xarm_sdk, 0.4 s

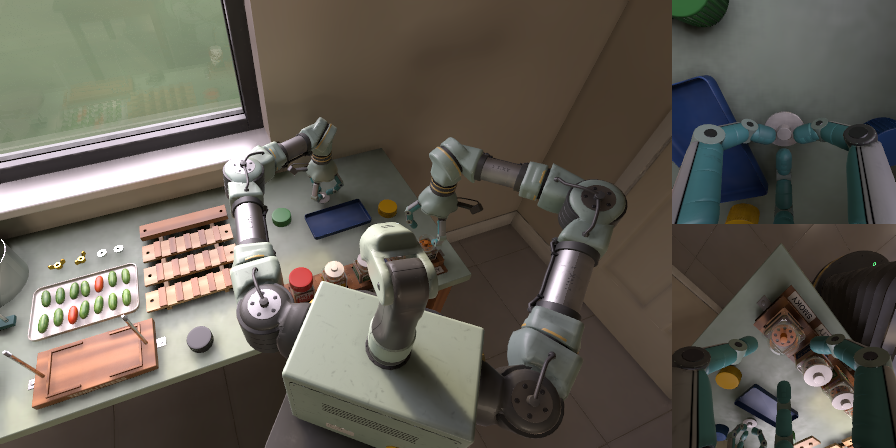R 475 -27 138, 0 0 -100, -84 54 0, 66, tips 0 -41 143, 35 21 143, -36 20 143. L 609 324 22, 0 0 -100, 55 83 0, 22, tips 0 20 132, 16 -10 132, -16 -10 132. Base. Camera -227 4 929, 62 20 -76, 32 -95 1
right.set_servo_cartesian([474.7, -27.4, 138.0, 179.8, -0.2, -122.8])
right.set_gripper_position(395)
right.move_thumb(0.0, -41.0, 143.3)
right.move_index(35.4, 20.7, 143.0)
right.move_middle(-35.6, 20.5, 143.3)
left.set_servo_cartesian([609.4, 324.1, 22.3, 180.0, -0.1, 146.3])
left.set_gripper_position(133)
left.move_thumb(0.0, 19.9, 132.0)
left.move_index(15.9, -9.5, 132.0)
left.move_middle(-16.2, -9.6, 132.0)
base.move(0.0, 0.0, 0.0)

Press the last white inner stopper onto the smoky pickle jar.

right.set_servo_cartesian([474.7, -27.6, 137.9, 179.8, -0.2, -122.8])
right.set_gripper_position(396)
right.move_thumb(0.0, -40.3, 143.2)
right.move_index(35.5, 20.9, 143.1)
right.move_middle(-35.6, 20.3, 143.3)
left.set_servo_cartesian([608.8, 324.3, 8.8, 179.9, -0.1, 146.3])
left.set_gripper_position(74)
left.move_thumb(0.0, 14.3, 132.7)
left.move_index(11.3, -6.2, 132.5)
left.move_middle(-11.5, -6.8, 132.4)
base.move(0.1, 0.1, 0.0)
